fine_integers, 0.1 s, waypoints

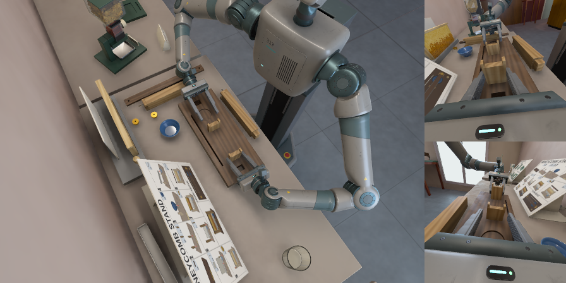R 360 -150 89, 25 93 -26, 96 -26 -1, 73. L 425 86 78, -24 -89 -39, -96 26 -1, 60. Base. Camera 819 313 1178, -31 -29 -91, -71 71 1
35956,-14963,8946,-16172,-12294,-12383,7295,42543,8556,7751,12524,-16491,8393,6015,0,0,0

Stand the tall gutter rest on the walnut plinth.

36174,-14935,8952,-16203,-12299,-12366,7295,42739,8505,7674,12563,-16540,8365,5017,13,1,3
